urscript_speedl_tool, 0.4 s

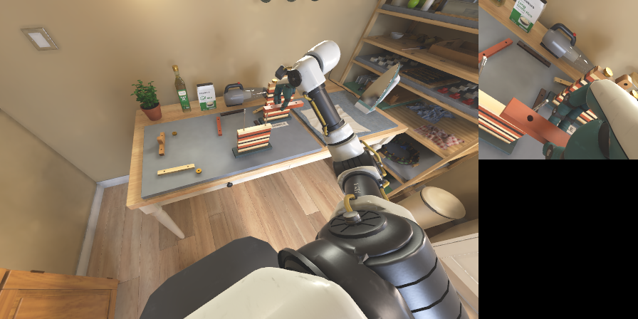R 169 352 566, 0 100 1, -32 -1 95, 17, tips 15 31 124, 23 63 125, 7 63 125, -10 43 56, -22 42 51. Base. Head -29 49. Camera 666, 1 78 63, 100 -2 0

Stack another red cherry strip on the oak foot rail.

speedl(in_tool([0.167, 0.115, -0.033, 0.01, 0.01, -0.03]), a=5)
rq_move(250)
set_thumb([0.000, 0.000, 0.000])
set_index([0.000, 0.000, 0.000])
set_middle([0.000, 0.000, 0.000])
set_ring([0.000, 0.000, 0.000])
set_little([0.000, 0.000, 0.000])
set_base([0.000, 0.000, 0.000])
set_head([0.00, 0.00])
